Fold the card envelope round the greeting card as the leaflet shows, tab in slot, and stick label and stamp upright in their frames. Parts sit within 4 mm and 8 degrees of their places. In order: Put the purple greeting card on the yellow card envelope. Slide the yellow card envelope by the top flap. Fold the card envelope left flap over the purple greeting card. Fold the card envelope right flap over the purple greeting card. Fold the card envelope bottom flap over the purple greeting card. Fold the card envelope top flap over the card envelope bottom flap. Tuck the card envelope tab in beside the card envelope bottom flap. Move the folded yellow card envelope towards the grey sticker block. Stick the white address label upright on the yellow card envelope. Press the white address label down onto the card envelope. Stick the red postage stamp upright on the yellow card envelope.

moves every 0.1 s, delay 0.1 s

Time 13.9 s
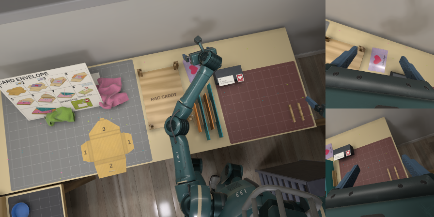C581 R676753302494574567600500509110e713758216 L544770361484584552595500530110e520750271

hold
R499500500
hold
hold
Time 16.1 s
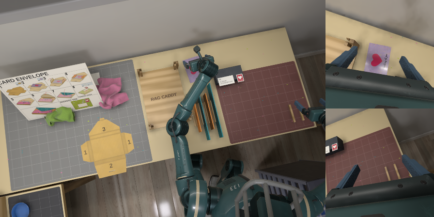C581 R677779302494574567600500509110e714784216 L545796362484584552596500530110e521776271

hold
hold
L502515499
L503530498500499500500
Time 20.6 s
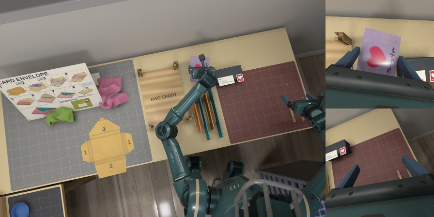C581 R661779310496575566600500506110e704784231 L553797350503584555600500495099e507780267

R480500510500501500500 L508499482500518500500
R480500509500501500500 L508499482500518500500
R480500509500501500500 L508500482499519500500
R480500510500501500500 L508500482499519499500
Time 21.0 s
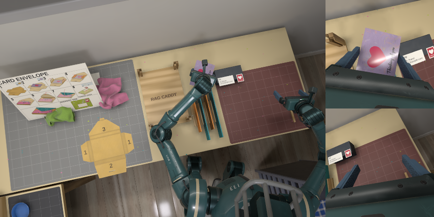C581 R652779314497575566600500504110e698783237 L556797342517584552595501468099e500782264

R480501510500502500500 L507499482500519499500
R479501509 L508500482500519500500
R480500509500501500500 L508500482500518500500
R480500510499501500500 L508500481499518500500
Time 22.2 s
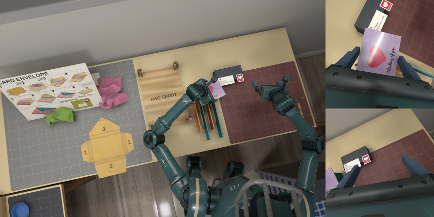C581 R626780327501576565600500498110e676778252 L565797319551584521539500408099e493786258

R480500509 L507500481500519500500
R480500509500501500500 L506500481499518500500
R480500510500501500500 L506500481499518500500
R481500509500501500500 L506500483500517500500
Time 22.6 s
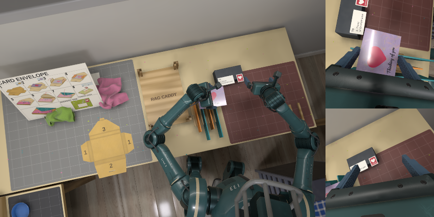C581 R618780331502576565600500497110e668776255 L568797310554584507513500401099e493787258

R488501505 L504500489500511500500
hold
hold
R500500500 L500500500500500500500
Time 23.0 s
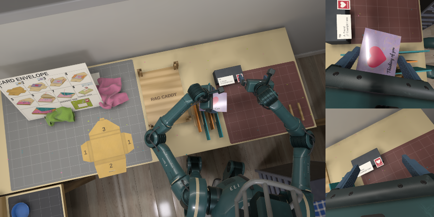C581 R613780333503576564600500496110e663774257 L570797306555584498496500400099e494787259

hold
B499502501
B498504501
B497507502
B496511504
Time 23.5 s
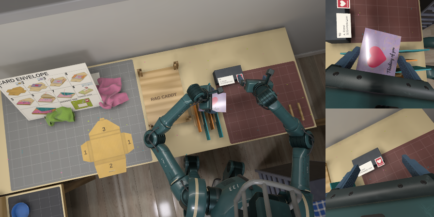C581 R611780333503576565600500496110e662774256 L568797305555584498496500400099e493787259

B495514505
B494517506
B493519506
B492522507
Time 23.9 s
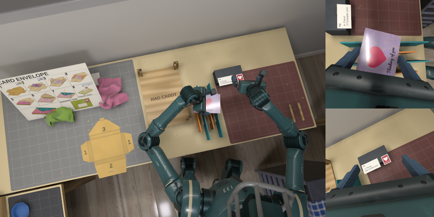C581 R601780332501576565600500498110e652774256 L558797303555584499498500400099e484787255

B491524508
B489527510
B488529510
B488531511
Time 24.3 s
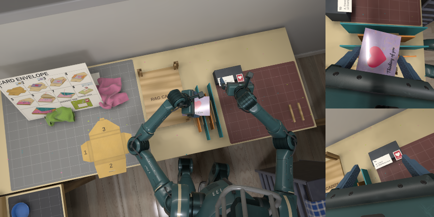C581 R587780329500576565600500500110e642774255 L545797300554584500500500400099e474787251

B488533511
B487535512
B486537513
B485538513
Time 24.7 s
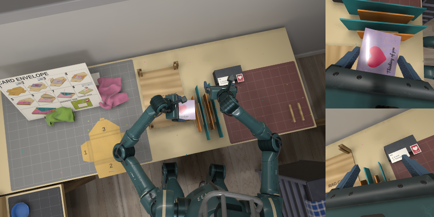C581 R567780325498576564600500504110e625774253 L526797294555584502504500400099e457787243

B485538513
B485539513
B485540514
B484540514
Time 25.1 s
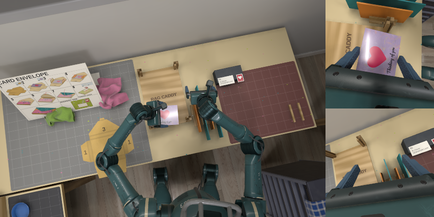C581 R544780320495576564600500508110e605774250 L504797287554584504508500400099e438787234

B484540514
B485540514
B485539514
B485539513
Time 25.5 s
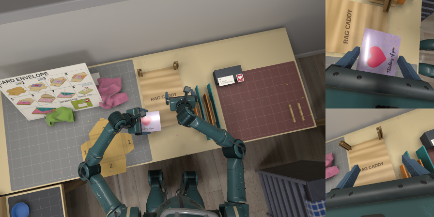C581 R520780313493576564599500512110e584774246 L482797279554584507512500401099e417787223

B485538513
B486537512
B486535512
B487534512
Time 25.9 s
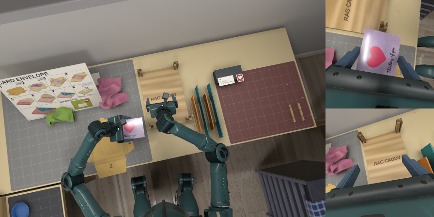C581 R498780306490576564599500516110e564774241 L461797271554584509516500401099e399787211

B488532511
B489530510
B489528510
B490526509
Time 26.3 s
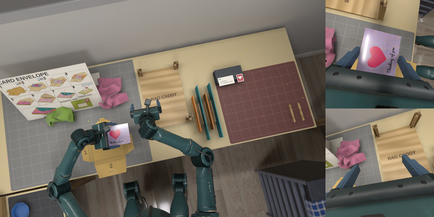C581 R478780299488576563598500519110e544774236 L442797262554584510519500402099e380787199

B491523508
B492520507
B493517506
B495515505
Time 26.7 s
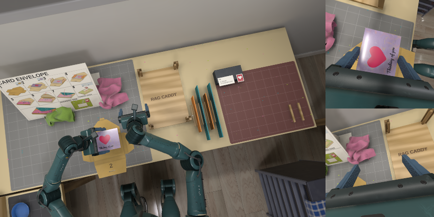C581 R466780294486576563598500521110e534774232 L431797256553584512521500402099e370787192

B496512504
B497509503
B498506502
hold
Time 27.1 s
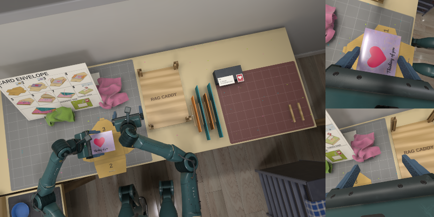C581 R461780292486576563598500522110e530774231 L427797254553584512522500402099e367787190

hold
hold
hold
hold
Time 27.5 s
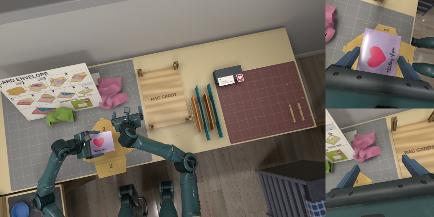C581 R461780292486576563597500522110e529774231 L426797254553584512522500403099e366787189

L503514500
L505529501500501500500
L506536501
L506532501
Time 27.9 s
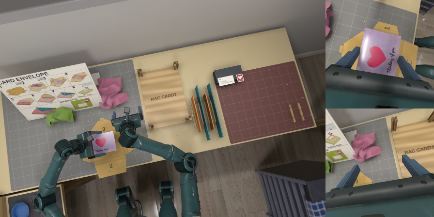C581 R461780292486576563597500522110e529774231 L428804254553584512522500402099e366790188

L504520500
hold
hold
hold
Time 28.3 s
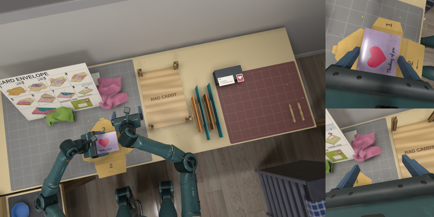C581 R461780292486576563597500522110e529774231 L429811254553584512521500402099e366794187

L502508495
L504516490500499500500
L504520488
L504518490500499500500
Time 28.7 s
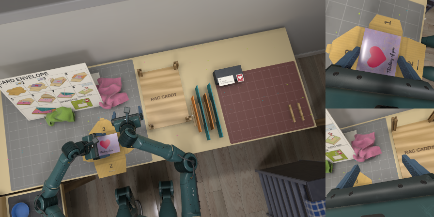C581 R461780292486576563597500522110e529774231 L430817251553584512522500403099e365796184

L502515494
L501512497
L500510499
L500508500
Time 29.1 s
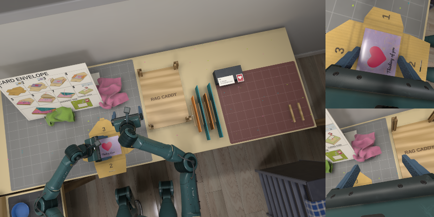C581 R461780292486576563597500522110e529774231 L431822249553584512523500403099e364799181

hold
hold
hold
L500500500500500500500
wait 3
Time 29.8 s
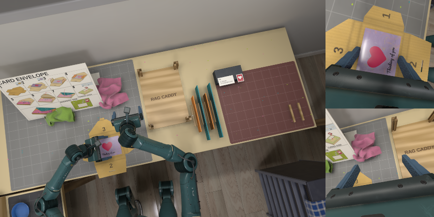C581 R461780292486576563597500522110e529774231 L431822249553584513523500403099e364799181

L500500500500500500511
hold
hold
hold
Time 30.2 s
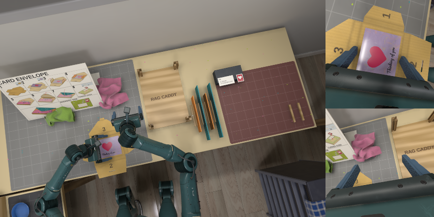C581 R461780292486576563597500522110e529774231 L431822249553584513523500403110e364799181

L500498500
L499490500
L495481500500499500500
L485472497
R493505497 L476467494500500500460
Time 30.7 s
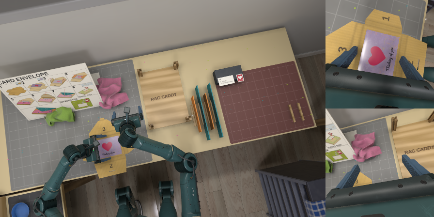C581 R461780292486576563597500522110e529774231 L428815249553584513524500403110e363796181

R476516491 L468467492500500499460
R460526486 L462473491500499497460
R454530484e472501496 L455482488501498494460
R454530483 L450490485502497492460
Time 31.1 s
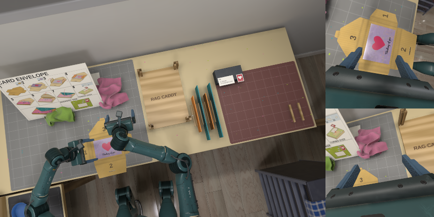C581 R449788288486577563597500522110e523776230 L415804246555582514525500403083e358791177

R455529483500499500500 L448495484502497491460
R454531483e468502490 L456497487502497492460
R455530484e467492490 L476499493501498495460
R463524486e471492490 L493500498500500499460
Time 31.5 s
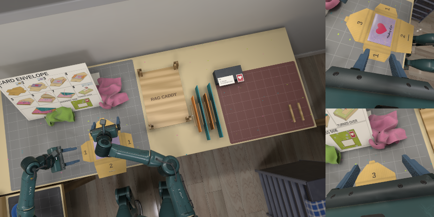C581 R429801281486577563597499523110e509777227 L395802240564574519529500404047e349788161

R480513492 L500500500500500500460
L501500501500500500467
hold
R500500500
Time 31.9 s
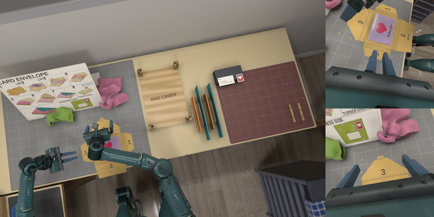C581 R422806278486577563597500523110e502775224 L395802240565574519529500404006e349788160

hold
R500507498500500500482
R501520495
R501528494
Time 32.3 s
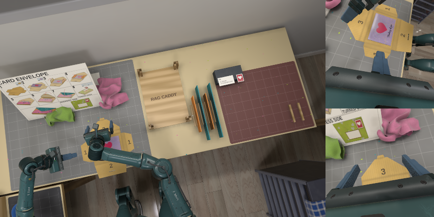C581 R422808277485577563597500523106e502776224 L395802240564574519529500404000e349788160

R501528495
R501523496e504507500
R501517498e504500501
R500513500e502501500
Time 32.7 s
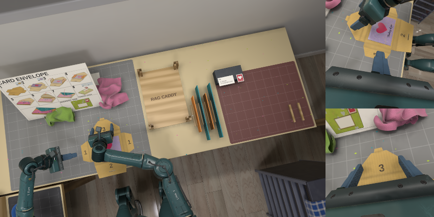C581 R422819276485577563597500523092e503781224 L395802240564574519529500404000e349788160

R500511500e501504499
R500508500e501504499
R500504500e500500500
Re501502499
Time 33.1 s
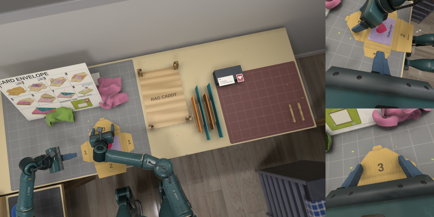C581 R422822276485576563597500523092e504782224 L395802240564574519529500404000e349788160

hold
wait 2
R500506500499500500500
R500508499499500501500
R501509498
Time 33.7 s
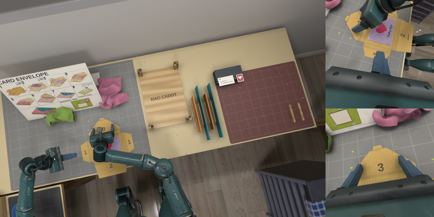C581 R422822276485576563597500523092e504782224 L395802240564574519529500404000e349788160

R502509497
R504509493498501500500
R506509489
R508509486497502500500 L500500500
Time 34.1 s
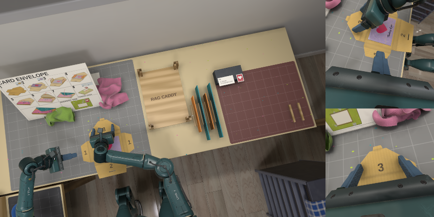C581 R423822275484575564597501523092e505782224 L395802240564574519529500404000e349788160

R509509485
R509509483497503500500
R510509483
R509509483497503500500
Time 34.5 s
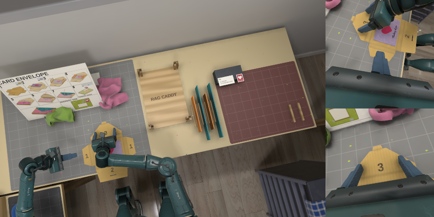C581 R426822269486575565598501521092e509784225 L395802239564574519529500404000e349788160

R509509484496503500500
R508509485496503500500
R507509487
R506509490497502500500
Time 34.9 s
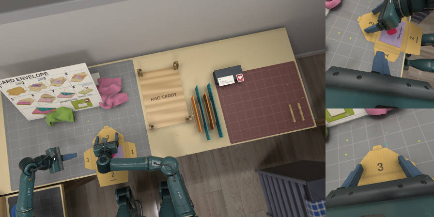C581 R429822264487575565598501518092e511784226 L395802239564574519529500404000e349788160

R504509493
hold
hold
hold
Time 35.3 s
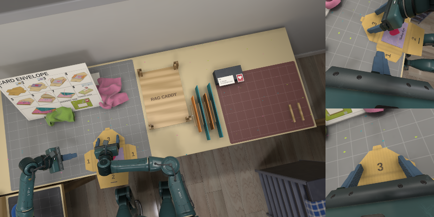C581 R430822262488575565598501517092e511785226 L395802239564574519529500404000e349788160

R502509497
R502510497497501499500
R502510496
R503510494
R503510491497500499500
R504510488
R505510486497499499500
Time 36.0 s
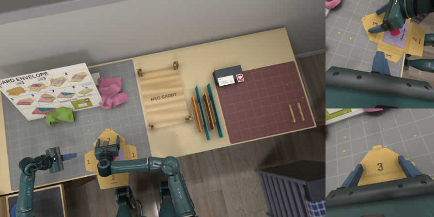C581 R430822260488575566599500517092e512785226 L395802239564574519529500404000e349788160

R505510485
R505510484497499499500
R505510483497498499500
R505510485e506499502
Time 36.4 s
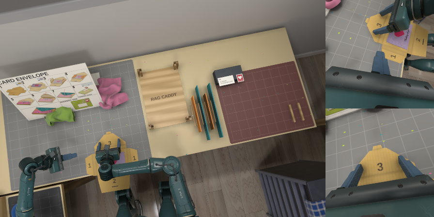C581 R432822255488574566598500518092e513786226 L395802239564574519529500404000e349788160

R504510487e503496502
R503510490e503495502
R503510492496499499500e502497501
R502510494e500500500
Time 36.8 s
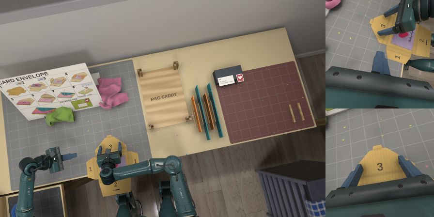C581 R433822251487575565598501519092e514783227 L395802239564574519529500404000e349788160

hold
hold
hold
R501497496 L502501494
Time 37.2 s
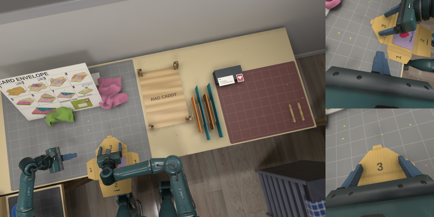C581 R433822251486575565598500520092e515782227 L395802239564574519529500404000e349788160

R502485495497499499460 L503501488
R507475494499494500460 L504500484
R512476491500487500460 L504499484
R516484488500483500460 L505500484
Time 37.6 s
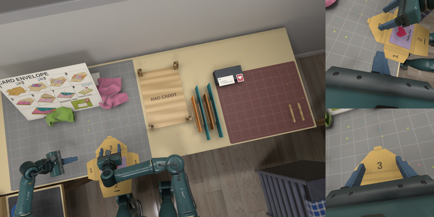C581 R435816248483576562596500526075e517780228 L396802234564574519529500404000e347787155

R518490486500481500460 L505500485
R519494485500480501460 L504500485500501500500
R519495485500480501460 L504500484
R519495484500481500460 L504501484
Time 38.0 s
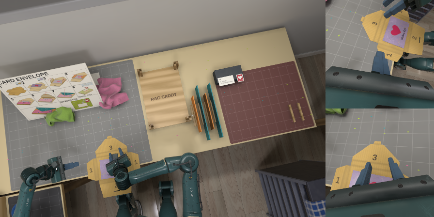C581 R443811242465576555585501552039e532778231 L398802228564574519528500404000e345784149

R518494484500481500465 L505501485
R518495484500480500500 L505500485
R519495485500480500500 L504500484
R520495484499480500500 L504500484
